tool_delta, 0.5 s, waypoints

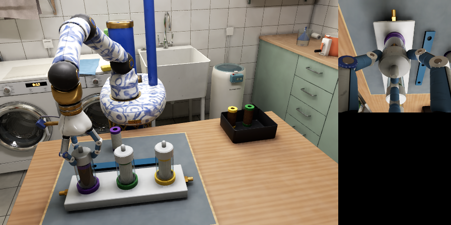R -274 472 623, 0 100 0, 41 0 91, 52, tips 0 -34 146, 29 16 146, -29 17 146. Base. Camera 1507, -1 47 88, 100 2 0

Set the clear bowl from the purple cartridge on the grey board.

R500501495501500446485t500515495i481488492m520488492 B500500500
